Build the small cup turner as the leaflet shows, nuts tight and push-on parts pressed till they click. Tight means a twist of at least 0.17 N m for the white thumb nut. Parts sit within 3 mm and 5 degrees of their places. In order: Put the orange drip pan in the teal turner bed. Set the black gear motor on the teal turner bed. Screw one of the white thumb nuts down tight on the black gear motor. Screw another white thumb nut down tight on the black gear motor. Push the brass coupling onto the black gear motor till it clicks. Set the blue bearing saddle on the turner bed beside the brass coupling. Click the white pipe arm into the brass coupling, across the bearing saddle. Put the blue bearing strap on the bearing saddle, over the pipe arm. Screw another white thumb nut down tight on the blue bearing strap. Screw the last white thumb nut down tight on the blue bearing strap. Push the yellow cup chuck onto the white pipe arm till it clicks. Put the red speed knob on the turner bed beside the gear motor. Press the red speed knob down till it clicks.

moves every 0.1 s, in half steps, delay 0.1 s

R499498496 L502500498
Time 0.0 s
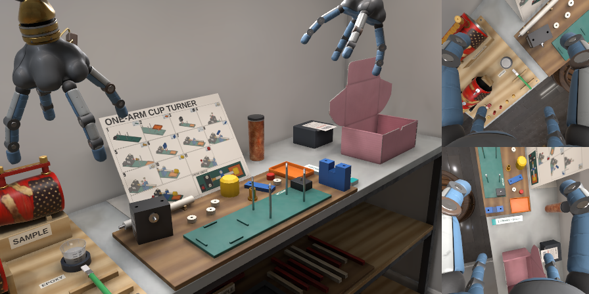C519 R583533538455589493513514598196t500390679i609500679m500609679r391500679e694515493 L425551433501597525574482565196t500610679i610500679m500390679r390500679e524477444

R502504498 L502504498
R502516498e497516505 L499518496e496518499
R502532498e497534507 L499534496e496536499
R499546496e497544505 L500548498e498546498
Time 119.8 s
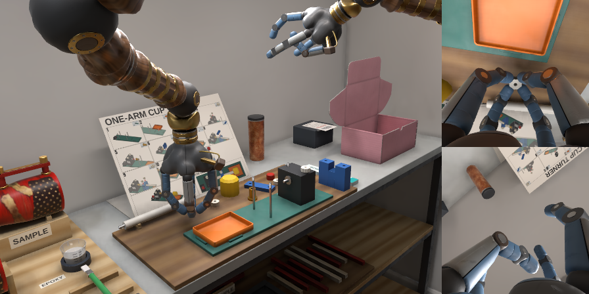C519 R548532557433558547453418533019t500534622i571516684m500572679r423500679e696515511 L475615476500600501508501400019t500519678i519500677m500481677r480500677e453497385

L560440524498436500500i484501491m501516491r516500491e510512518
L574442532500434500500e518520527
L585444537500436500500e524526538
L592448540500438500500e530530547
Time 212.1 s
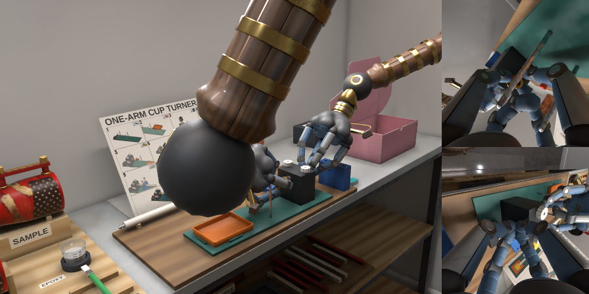C519 R555606506443571458418450527006t500488679i511500680m499513679r488500681e686507524 L533608490566553553458585468000t500530679i520499680m500526614r485502678e494541353

L507498505488500490500i496502498r497497501
Ri503501499m501498499r500500498 L507498503500500498500i493502497r495495502
Rm500498499 L507498503509498506500i490502496r494493503
L506498499514498509500i489499496r495493503
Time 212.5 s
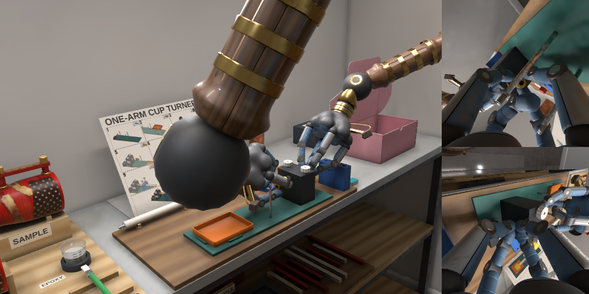C519 R555606507443571458418450527005t500488679i512500679m500512679r487500680e686507524 L533608491568553551460585465000t500530679i519503679m500526614r482500679e493541355

Ri504501500m500498499r498500499 L504498497514500509500i488495496r498496502
Rt500500498i501501499m500498497r502500498 L500498502502500502500i489492495r504501499
Ri500501499r504501498 L499498504493500493500
Rt500500498i499501500r504501498 L499498504493498493500
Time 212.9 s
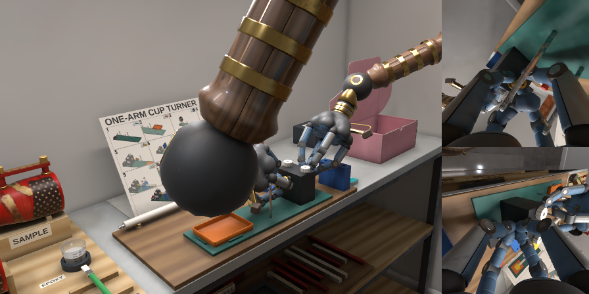C519 R555606506443571458418450527005t500488678i513500677m499512678r487500678e686507524 L534608490567553553458585468000t500530679i516500679m500526614r477496682e494541353

Rm500498498 Li502499499
Li502501498
hold
Rt500502500m499497499 Li498501498r504501498
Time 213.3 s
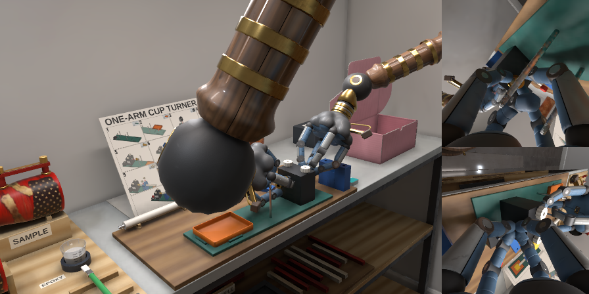C519 R555606506443571458418450527005t500487677i512500677m500512677r488500678e686507524 L534607491567552553459585467000t500530679i520500678m500526614r480497681e494541354

Ri499502500 Li495501499r504502498
Li492500499r504502498
hold
L500500498i497499500
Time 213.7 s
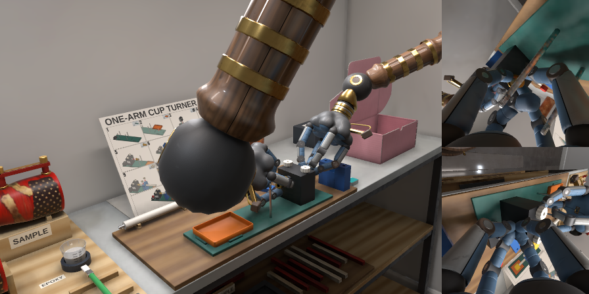C519 R555606506443571458418450527005t500488678i512500677m499512678r487500678e686507524 L534607491567552553459585467000t500530679i519501679m500526614r480499681e494541354

Li495498499
Li494497498
Rt500502499r503501498 Li492497496
Li490497494
Ri499502499 Li489498493
hold
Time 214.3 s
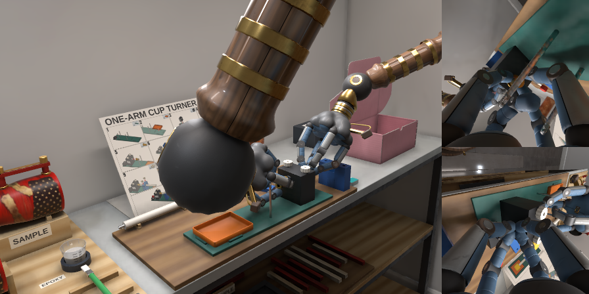C519 R555606506443571458418450527004t500488678i512500677m499512678r487500678e686507524 L533607491567552553459585467000t500530679i519500680m500526614r480499681e494541354

hold
Rr504501499
hold
hold
hold
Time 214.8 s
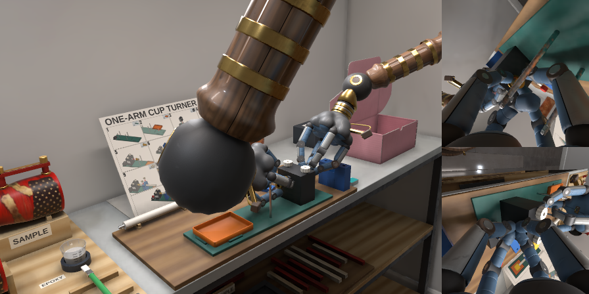C519 R555606506443571458418450527004t500488678i512500677m499512678r488500679e686507524 L534608491567552553459585467000t500530679i518499678m500526614r479499681e494541354

Rt500502499
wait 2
Li505500500r496500500
Li510500500r490500501
Li510500500r490500500
Li510500499r495500500
Li506500500r499501499
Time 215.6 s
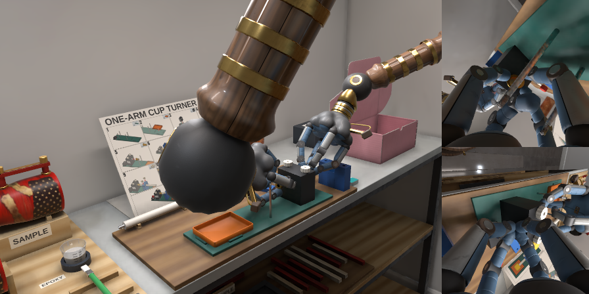C519 R555606506443571458418450527004t500488678i512501677m499512678r488500679e686507524 L533608491567552553459585467000t500530679i527500678m500526614r471499681e494541354

Li502500501
Lr500501498
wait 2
Lr499500500
hold
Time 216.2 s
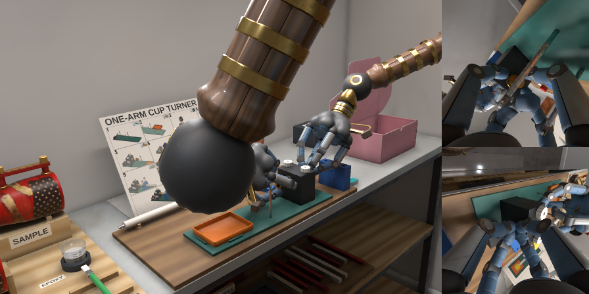C519 R555606506443571458418450527004t500488678i512501677m499512678r488500679e686507524 L533608491567552553459585467000t500530679i530500679m500526614r471500679e494541354

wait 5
L492498491
L485498485
L477498478e488492490
Rt500503500 L472496475
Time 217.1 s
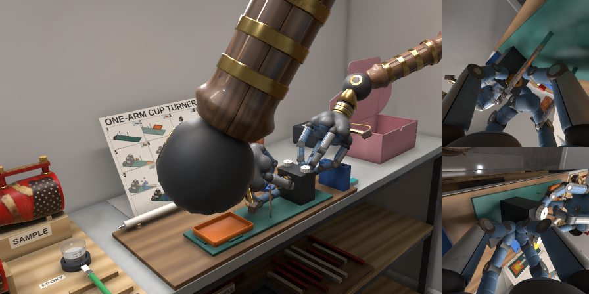C519 R555606506443571458418450527004t500488678i512501677m499512678r488500679e686507524 L531608489567553553459585467000t500530679i530500679m500526614r471500679e493540352

L473494479
Rm499496498 L482496483
Rr504501498 L492498489
hold
